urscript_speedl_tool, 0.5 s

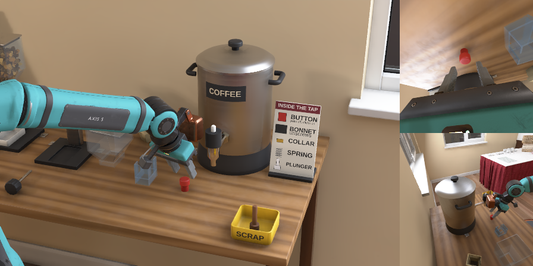R -57 870 1479, 26 89 37, -81 0 58, 46. Base. Camera 1731, -1 46 89, 100 2 0

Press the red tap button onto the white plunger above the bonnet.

speedl(in_tool([0.023, 0.000, 0.047, 0.00, 0.00, 0.00]), a=5)
rq_move(149)
set_base([0.000, 0.000, 0.000])
